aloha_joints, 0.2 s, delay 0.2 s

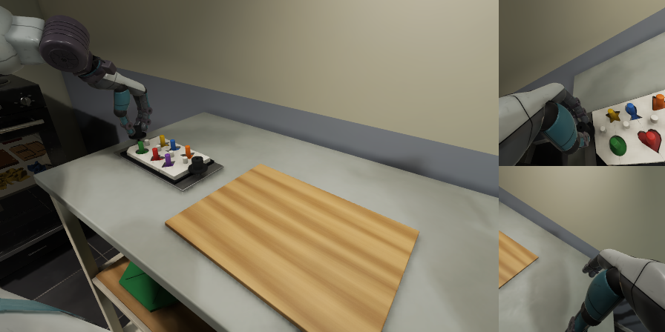R joints 10 66 83 126 80 -114 25, 383 -623 231, 1 0 -100, 94 -34 0, 119, tips 21 -14 152, 30 130 154, 6 130 155. L joints 149 58 -109 117 68 -64 63, 752 221 69, 1 -1 -100, -100 5 -1, 17, tips 21 -37 153, 34 -74 154, 9 -76 154. Torso joints 277. Camera 175 -281 362, 83 24 -51, 29 -96 3
[2.603, 1.014, -1.910, 2.047, 1.185, -1.118, 1.101, 0.14, 0.021, -0.037, 0.153, 0.034, -0.074, 0.154, 0.009, -0.076, 0.154, 0.181, 1.160, 1.451, 2.197, 1.394, -1.998, 0.436, 1.00, 0.021, -0.014, 0.152, 0.030, 0.130, 0.154, 0.006, 0.130, 0.155, 0.277]

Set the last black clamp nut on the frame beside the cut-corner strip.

[2.593, 1.014, -1.911, 2.050, 1.172, -1.113, 1.108, 0.02, 0.022, -0.049, 0.150, 0.033, -0.068, 0.153, 0.008, -0.070, 0.151, 0.181, 1.160, 1.451, 2.197, 1.394, -1.998, 0.436, 1.00, 0.021, -0.014, 0.152, 0.030, 0.130, 0.154, 0.006, 0.130, 0.155, 0.277]
